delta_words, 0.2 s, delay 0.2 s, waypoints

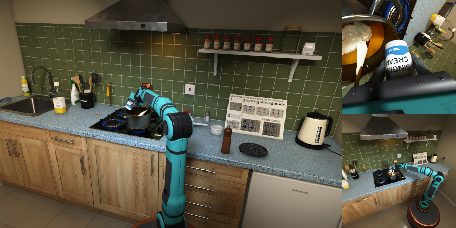R -279 515 1548, -50 54 67, -82 -54 -17, 66. Base. Camera 720, 1 36 93, 100 -3 0

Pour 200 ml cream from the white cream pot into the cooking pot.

R left 3 up 5 near 1 tipnear 2 tipleft 10 close 3 B500501500
